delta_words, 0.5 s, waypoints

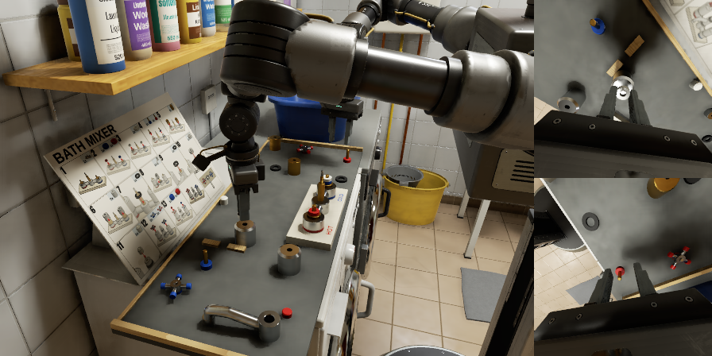R 213 458 1112, 0 100 -1, -85 0 52, 38. L -54 463 725, -1 100 0, -21 0 98, 22. Base. Camera 1407, 0 47 88, 100 1 0

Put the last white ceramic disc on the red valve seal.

R right 34 down 16 away 24 cw 1 L right 114 up 19 away 18 tipaway 0 close 6 B500500500
